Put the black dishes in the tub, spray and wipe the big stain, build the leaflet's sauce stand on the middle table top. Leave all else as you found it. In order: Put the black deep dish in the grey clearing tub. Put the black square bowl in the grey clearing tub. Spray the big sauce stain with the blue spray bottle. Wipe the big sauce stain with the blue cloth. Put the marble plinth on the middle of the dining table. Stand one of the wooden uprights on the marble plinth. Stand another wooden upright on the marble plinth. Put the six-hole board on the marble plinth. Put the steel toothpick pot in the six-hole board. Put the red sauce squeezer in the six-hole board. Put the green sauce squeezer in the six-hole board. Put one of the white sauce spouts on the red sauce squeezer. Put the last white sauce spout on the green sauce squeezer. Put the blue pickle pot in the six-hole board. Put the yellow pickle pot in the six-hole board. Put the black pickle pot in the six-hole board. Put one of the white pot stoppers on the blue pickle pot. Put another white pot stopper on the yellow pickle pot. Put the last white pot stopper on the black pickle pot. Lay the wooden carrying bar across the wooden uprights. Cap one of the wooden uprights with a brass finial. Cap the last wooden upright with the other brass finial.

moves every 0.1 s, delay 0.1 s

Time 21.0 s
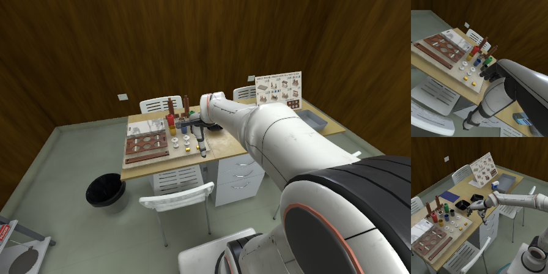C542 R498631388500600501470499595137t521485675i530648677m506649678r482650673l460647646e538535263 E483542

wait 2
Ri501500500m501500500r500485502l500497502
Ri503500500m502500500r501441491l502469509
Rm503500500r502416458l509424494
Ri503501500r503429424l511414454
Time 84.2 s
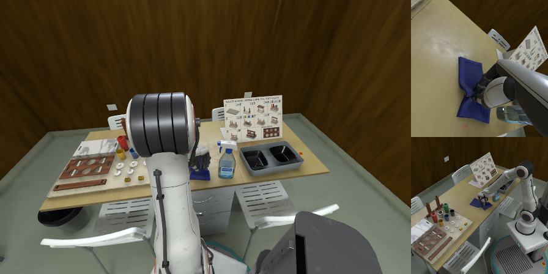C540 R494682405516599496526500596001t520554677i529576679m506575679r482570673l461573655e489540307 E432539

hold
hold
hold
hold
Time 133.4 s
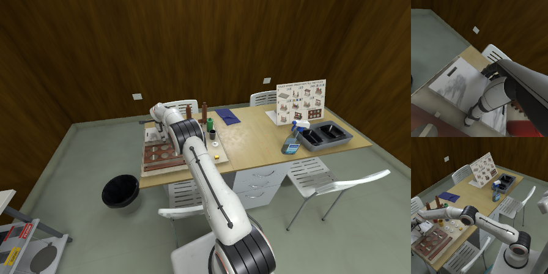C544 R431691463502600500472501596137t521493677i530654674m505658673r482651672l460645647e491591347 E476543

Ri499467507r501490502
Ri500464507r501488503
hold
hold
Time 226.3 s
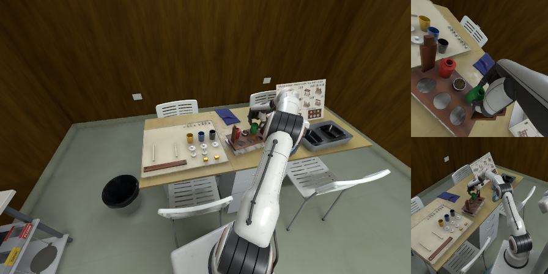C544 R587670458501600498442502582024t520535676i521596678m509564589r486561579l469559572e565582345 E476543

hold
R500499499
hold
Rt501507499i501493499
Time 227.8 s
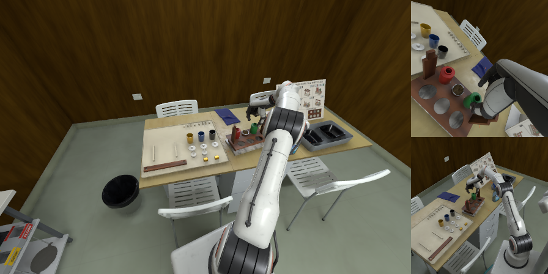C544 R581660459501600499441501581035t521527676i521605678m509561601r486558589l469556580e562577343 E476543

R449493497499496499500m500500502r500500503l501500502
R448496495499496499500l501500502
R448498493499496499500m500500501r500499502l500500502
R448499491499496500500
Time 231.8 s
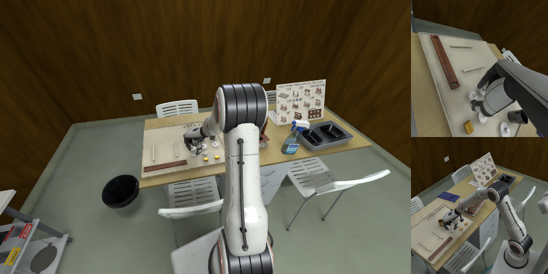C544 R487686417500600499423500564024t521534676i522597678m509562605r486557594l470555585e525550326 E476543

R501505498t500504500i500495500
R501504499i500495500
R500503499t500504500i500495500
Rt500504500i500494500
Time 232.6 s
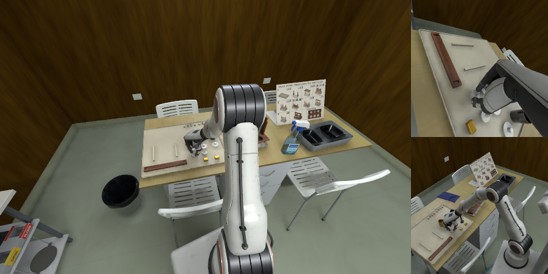C544 R487689417500600500423500564009t522543676i522584678m509562605r486557594l470555585e525551327 E476543

Rt500504500i501494500
Rt500504500i501494500
Rt499504500i500495500
Rt500504500i500498499
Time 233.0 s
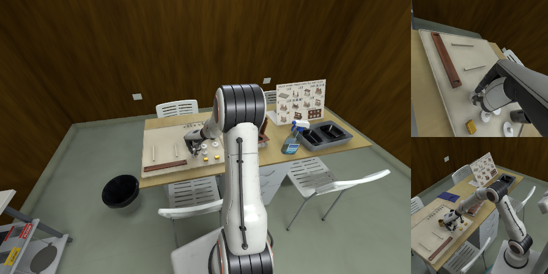C544 R487689417500600500423500564001t522548676i523577679m509562605r486557594l470555585e525551327 E476543

Rt501509497i502490496m500500499r500501499l500500499
R501500499t502518494i503480492m500500495r500500496l500500496
R501498499t503526490i505472488l501500496
R503486501m500500495r500500496l501501496
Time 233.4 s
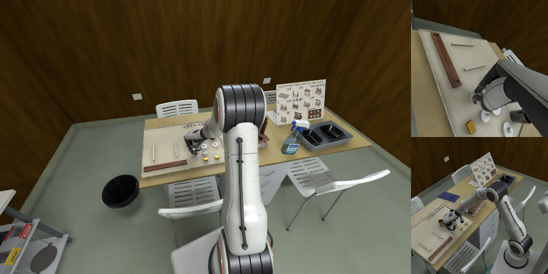C544 R487689417500600500423500564000t521550676i523574678m509562603r486557592l470555583e525551327 E476543

R507473504500500499500t503527490m500500496r500500496l501501496
R518467512499500498500m500500496r500500496
R530469520497500497500m500500496r499501496l500501497
R537473527497500497500m500500496r499501496l500501497
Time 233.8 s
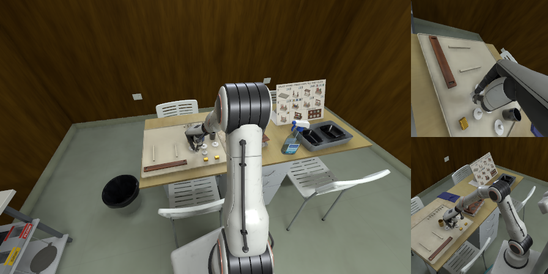C544 R491679419501600500423501564000t521550676i524573678m509562597r487557587l470556578e526549324 E476543

R539477529497500497500m500500496r499501496l500501497
R540482530497500497500m500500496r500501496l500501497
R541483530497500496500
R542485528497500496500t504526491m500501497r500502498l500501498
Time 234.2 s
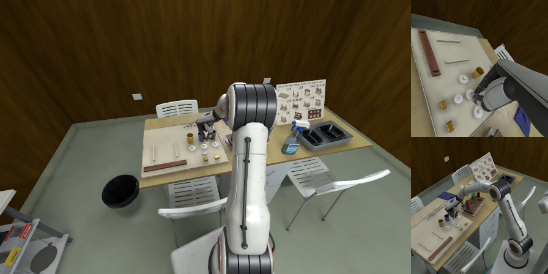C544 R508669432505600495424507564000t521550676i524573678m509562592r486558582l470558574e532552328 E476543

R543485527497500496500
R544485525498500497500
R544483521498500497500m500501499r499502499l500501500
R546480515497500496500
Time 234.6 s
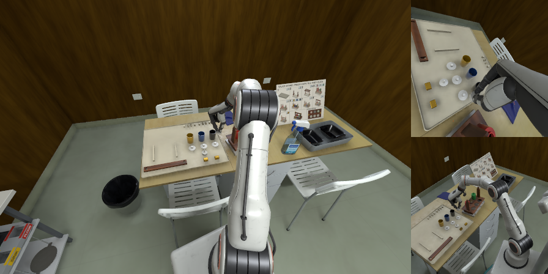C544 R527663444510599490424514564000t521550676i524573678m509563589r486559580l469559572e538560336 E476543

R546478510497500495500
R543476504497500496500
R537479499498500496500
R524494498499500497500
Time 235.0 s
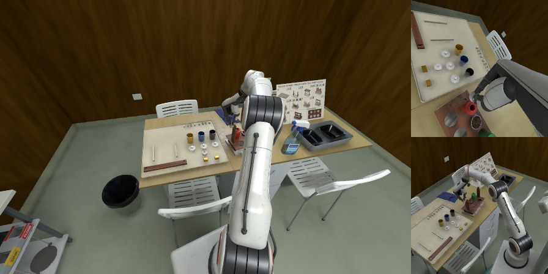C544 R547654449515598486425521563000t521550676i524574678m509564589r485561580l468560572e545566341 E476543

R509509498
R500511499
hold
R499499498
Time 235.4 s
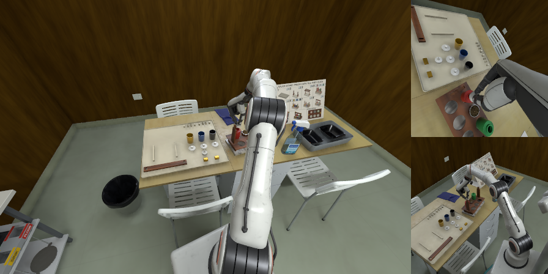C544 R554654448518597485426523563000t521550676i524574678m509564589r485561580l468560572e547568342 E476543

hold
hold
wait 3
R498499498t505526490i505474489
hold
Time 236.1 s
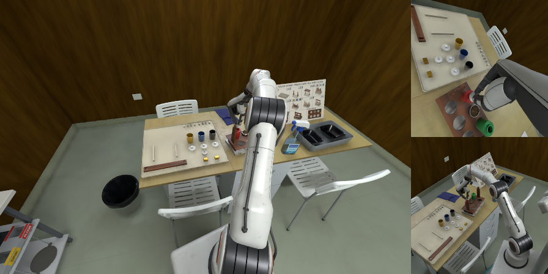C544 R554655448518597485426524563000t521551676i524574678m509564589r485561580l468560572e547568342 E476543

hold
hold
R498502499499500501500
R496506499498500503500
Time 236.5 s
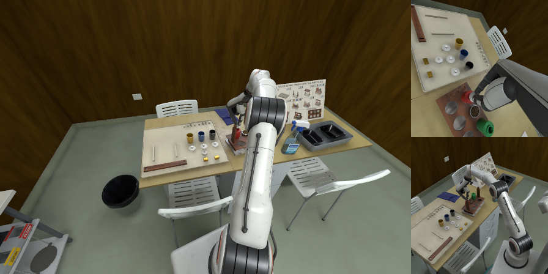C544 R554655448518597485426524562000t521551676i523574678m509564589r485561580l468560572e547567342 E476543

R496507499
R499505499
R500503499
R500503498
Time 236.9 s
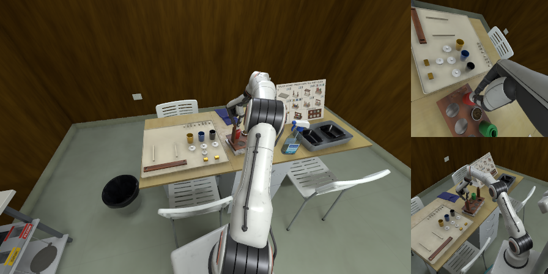C544 R553658448516597483425523562000t521551676i523574678m509564589r485561580l468560572e547570344 E476543

R501501498
R501500497
R502501497
R502500497500500501500
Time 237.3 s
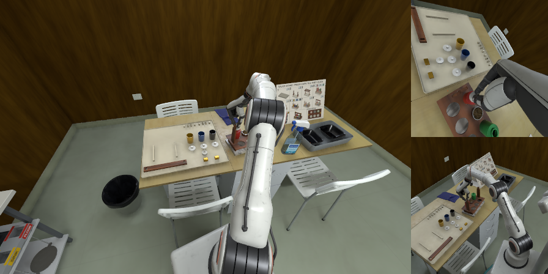C544 R553659447515597483425523562000t521551676i523574678m509564589r485561580l468560572e547570343 E476543

R502500497502500503500
R503501496505500506500
R504500495507500508500
R504501495508500510500
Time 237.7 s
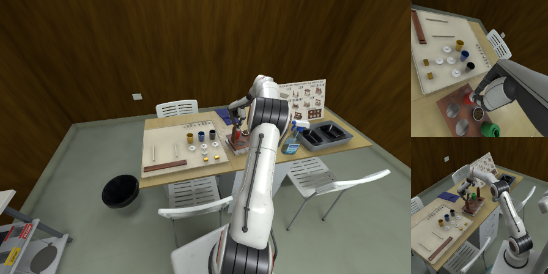C544 R554660447509599487424515563000t521551676i523574678m509564589r485561580l468560572e549568342 E476543

R503501496508500510500
R502501497506500507500
R500501498503501504500
hold
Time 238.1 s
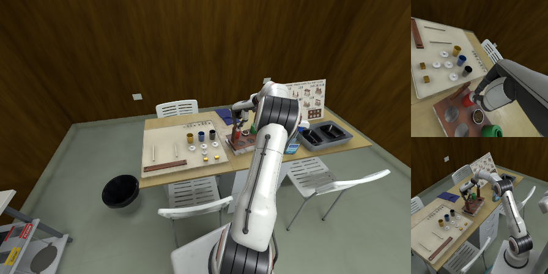C544 R555660447497600498423499564000t521551676i523573678m509564589r485561580l468560572e552565338 E476543

hold
R499505499
R499509499
R499514498
R499518498
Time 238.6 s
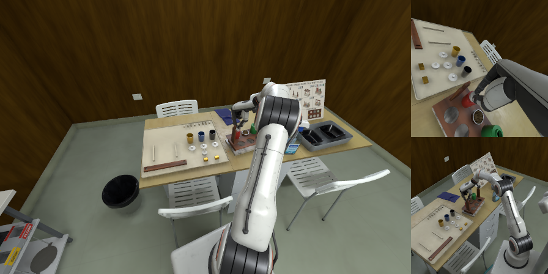C544 R555660447497600498423498564000t521550676i524573678m509564589r485561580l468560572e553565338 E476543

Rt503526491i505473488
hold
R498511498
R498504498
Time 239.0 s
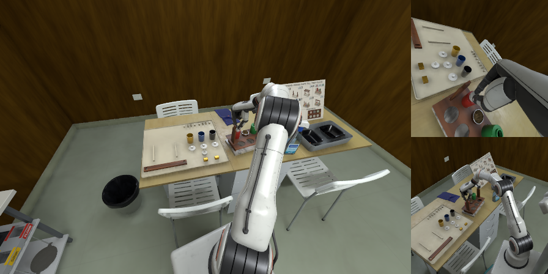C543 R555660447497600499423498564000t521550676i524573678m509564589r485561580l468560572e553565339 E476543

R499496499
R499490499
R499490499
hold
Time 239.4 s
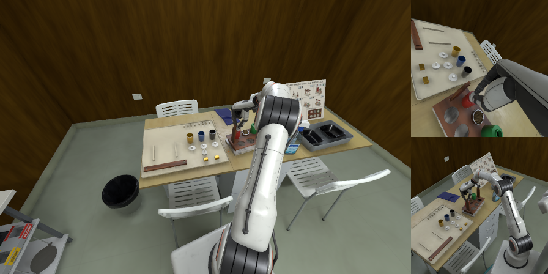C544 R554659446497600498423499564000t521550676i524573678m509564589r485561580l468560572e553565338 E476543

R500498498
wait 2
R499499499
R499500499t503520494i503480492
R499505499t501507498i501493497
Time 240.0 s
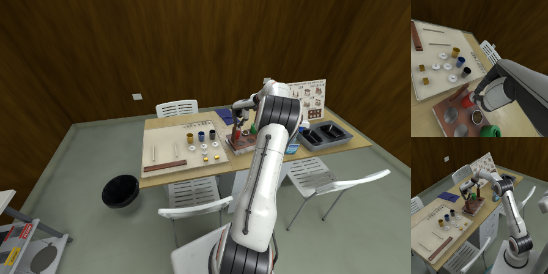C544 R554657447496600498423499564000t521550676i524573678m509564589r485561580l468560572e553564337 E476543

R500509498t500499500i500501500
R500507498t500499500
Rt500498500i500501500
Rt500498500i500502500
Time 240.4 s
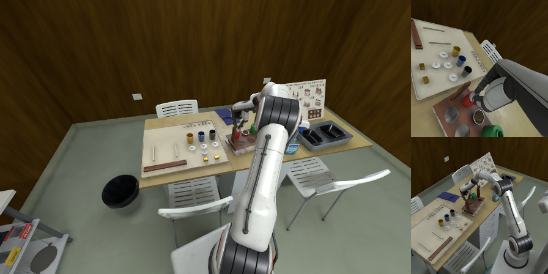C544 R555660446496600498423499564000t521548676i524575678m509564589r485561580l468560572e553565338 E476543

R499497499t500495500i499508500m500499502r500499502l500499502
R499486499t501489500i498519499m500500503r500498506l500500504
R497474500501499500500t501487500i498521499m500498510r500498505l501498505
R484471502502499498500t501493500i498513500m500499506r500498509l502497508
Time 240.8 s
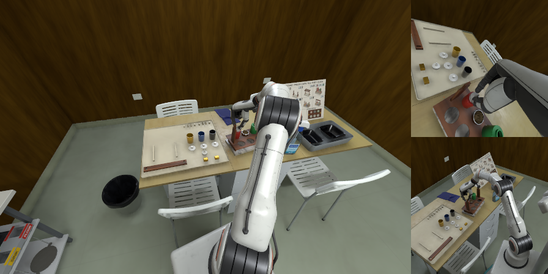C544 R554658446496600498423499564010t521542676i523582678m509563591r485559582l468559574e553564337 E476543

R468478504504498496500t500499500m499499510l502496505
R455493502506497495500t500503500m499500508r500499507l500500504
R450508496507496494500t500503500r500500503l500500503
R453521488507496494500r500500502
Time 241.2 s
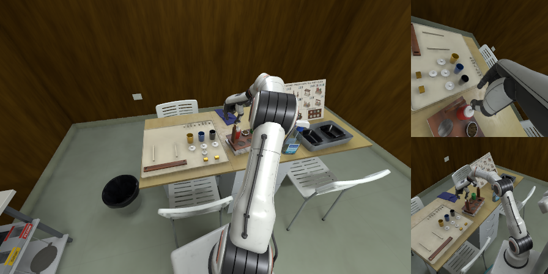C544 R542650448501600503421499561022t521536676i521596678m509562602r486557591l470556582e546558334 E476543

R457528481507497495500m500500502r500500501
R463531476506497496500l501499501
R465532472506497496500
R468531469505498497500
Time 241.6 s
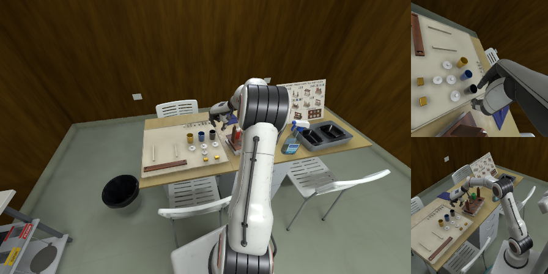C544 R524661442509599513418500557020t521538676i521596678m509561605r486557594l469556584e537551327 E476543

R469529467504498498500
R470526467503498498500
R471522467502498498500
R478516473502499499500i500499500
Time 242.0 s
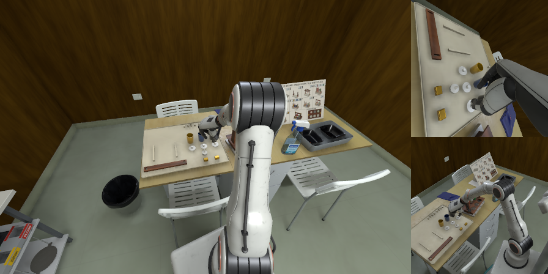C544 R510675429513597520416500555020t521538676i521596678m509561605r486557594l470555585e531547321 E476543

R486510482
R493505491
Ri500499500
hold
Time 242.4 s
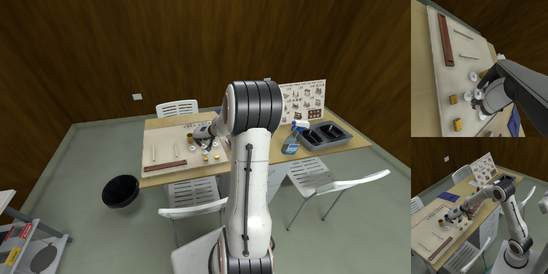C544 R503680421514597522416500554020t521538676i522596678m509561605r486557594l470555585e529545318 E476543

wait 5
Rm499500500
hold
hold
R501509499t500504500i501495500
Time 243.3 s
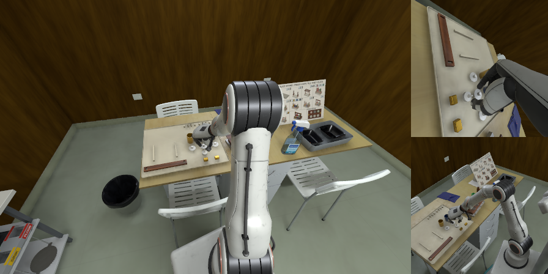C544 R503680421514597521416500554020t521538676i522595678m508561605r486557594l470555585e529546319 E476543

R502519498
R502521497t500504500i501495500
R501516498t500504500i501495500
R501509499t500504500i501495500
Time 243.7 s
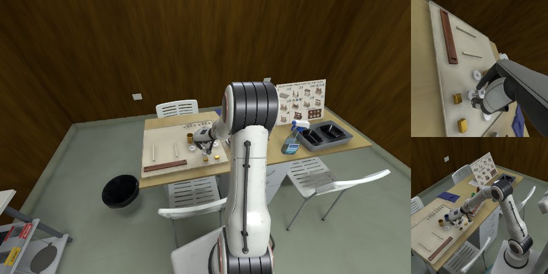C544 R504686420514597521416500554014t522541676i523591678m508561605r486557594l470555585e529548322 E476543

R501502499t500504500i500495500
Rt500504500i500495500
Rt500504500i500495500
Rt499504500i500495500
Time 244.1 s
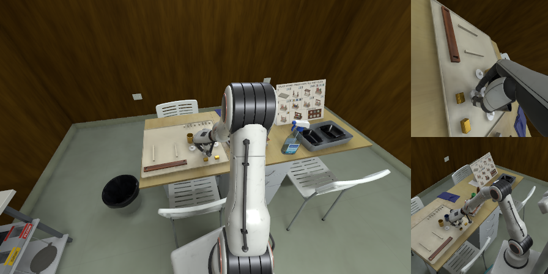C544 R504689420514597521416500554006t522546676i524585678m508561605r486557594l470555585e529549324 E476543

Rt499504500i500494500
Rt500504500i500494500
Rt501500500i500494500
Rt501504499i501494498
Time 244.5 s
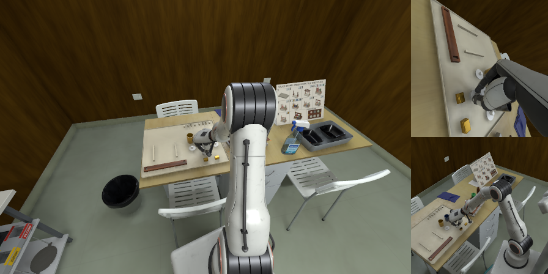C544 R504689420514597521416500554000t521550677i524579679m508561605r486557594l470555585e529549324 E476543

Rt502515495i502485494m501501497r500500497l500501497
Rt502525491i503477489m501500495r500500496l501500496
R500498499t503528490i504474488r500500496l501501496
R502488501t504528490i505475489m500500495r500500496l501501496
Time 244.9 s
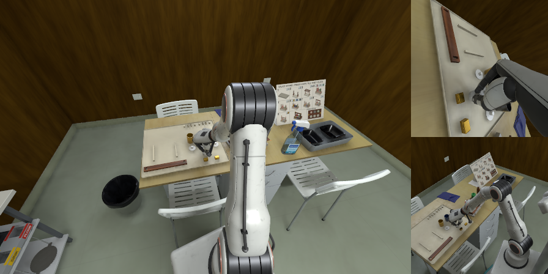C544 R504688421514597522416500554000t520550676i523575678m509562603r486557591l470556582e529549324 E476543

R505476506500499499500t504525491i504479491m500500496r500500496
R514471517499500498500t503521493i503483493m500500496r500501496l501501497
R524475527497500497500t504524492i504481492m500500496r500501496l500501497
R530476533497500496500t504527490i504478490m500500496r500501496l500501497
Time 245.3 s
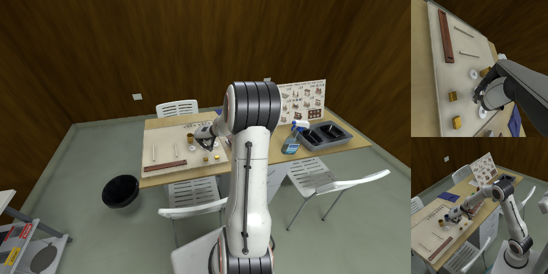C544 R507680424515597521416501554000t520551676i524574677m509562597r486557587l470557578e530547321 E476543

R531476533497501496500t503524492i503480492m500500496r500501496l500501497
R532476532498501496500t504526490i503477490m500500496r500501496l500501497
R533476530498500496500t504527490m500501496r500501497
R534477528498500496500t504528489i504475489r499502498l500501498
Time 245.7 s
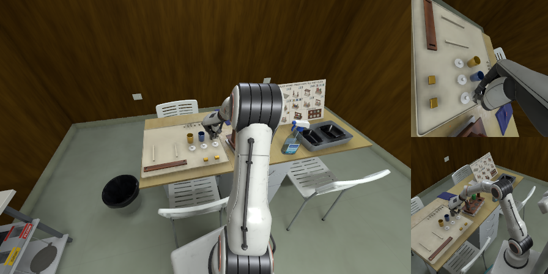C544 R520670438520596517416508554000t520552676i524574677m509562592r486558582l469558574e533550326 E476543

R536476527498500496500t504528490m500502498
R538477524499500496500t503523491r499502499
R540478521499501496500i499480490r500502499
R541480518499501497500t500497502i494504502m500498517r500497514l501496513
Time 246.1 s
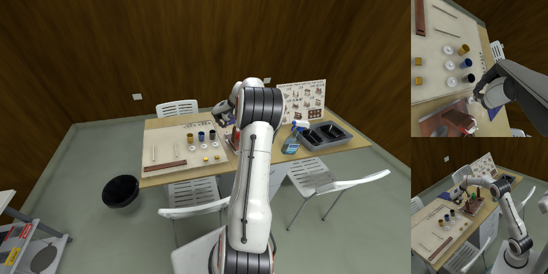C544 R536660450526596514417515553000t521557675i530570677m509564589r486560580l469560572e538556332 E476543

R543481515499500497500t500500502i494503502
R545484512499500497500t501502501m500499513
R547486509499500497500i499497499
R545490505499499498500t502506498i501495498m500500496r500501497l501501497
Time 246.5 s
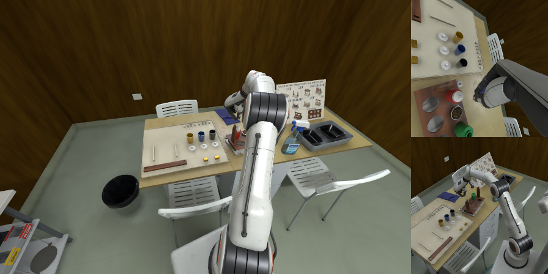C544 R556652457530595511418519554000t520556677i524574679m509562605r486557593l469555584e545563338 E476543

R527495501t501504499i500497499
R508498499500500499500t501504499i500501500m500500497
Rt501504499m500500501r500500501l500499500
Rm500500502l500499501
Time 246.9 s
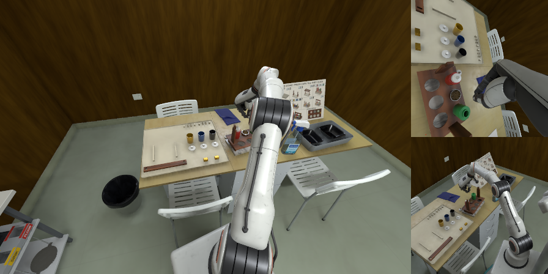C544 R568650459531595510418521553000t520554677i524571678m509562601r486558590l470556582e550567341 E476543

R499499499m500500502l500499502
R500499499r500500501
Rt501503499m500500501
Rr500500501
hold
Rt501504499
hold
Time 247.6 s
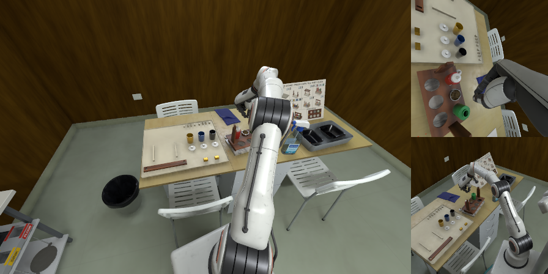C544 R568650459531594510418522553000t520554677i524571678m509562604r486557593l470555584e550567341 E476543

hold
Ri500503501r500500499
hold
Rl501500499
Rt501504498i500499499m500500498r500500499l501501498
Rm500500497r500500497l500501497
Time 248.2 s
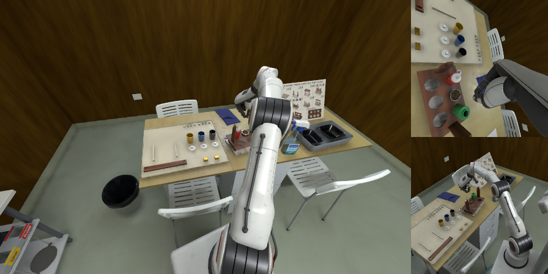C544 R568650459531594510418522553000t520555677i524574679m509562604r486557592l470555583e550567341 E476543

Rt501504498m500500496l500501497
Rt501505499i500501500
Rm500500498r500501498
Rm500500498r500501498l501500499
Rt501504498i500503500
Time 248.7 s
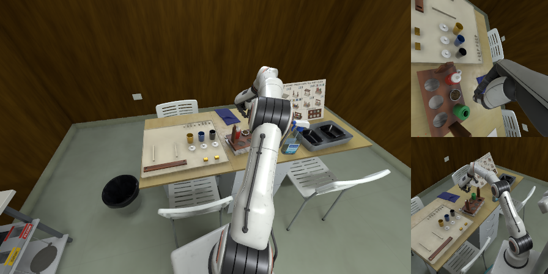C544 R568650459531594510418522553000t520554677i525571678m509562599r486558588l470556580e550567341 E476543

Rm500500501r500500501
Rl500500501
Rt501505499i500502500m500500501r499500500l500500501
R496499499501503500500t501502499i500505501r499500500
R492500499501509500500t500493500i498517502m500500502r500500502l500499502
R489501499502514500500t500483500i497526502m500500505r501499504l501499503
